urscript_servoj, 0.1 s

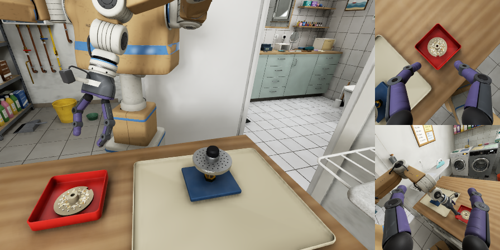R joints 89 34 -38 133 -64 -12 -127, 365 -11 508, 43 88 -20, 83 -47 -31, 126, tips 0 -74 146, 0 74 147. L joints 106 17 -113 100 -57 -13 -118, 490 115 155, 42 -15 -89, -34 -94 0, 70, tips 0 44 146, 0 -43 147. Torso joints 541. Base. Camera 830 407 398, -87 -13 -47, -17 99 3
servoj([1.5499, 0.6010, -0.6629, 2.3140, -1.1191, -0.2015, -2.2198]) # right
rq_move(0) # right
set_thumb([0.000, -0.074, 0.146]) # right
set_index([0.000, 0.074, 0.147]) # right
servoj([1.8460, 0.3011, -1.9757, 1.7370, -0.9890, -0.2204, -2.0662]) # left
rq_move(114) # left
set_thumb([0.000, 0.044, 0.146]) # left
set_index([0.000, -0.043, 0.147]) # left
set_torso([0.541])
set_base([0.000, 0.000, 0.0000])

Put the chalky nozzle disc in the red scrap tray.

servoj([1.5507, 0.6004, -0.6638, 2.3127, -1.1200, -0.2020, -2.2198]) # right
servoj([1.8998, 0.3429, -1.9467, 1.8585, -1.0543, -0.1938, -1.9863]) # left
rq_move(112) # left
set_index([0.000, -0.044, 0.146]) # left
set_base([0.000, 0.000, 0.0001])
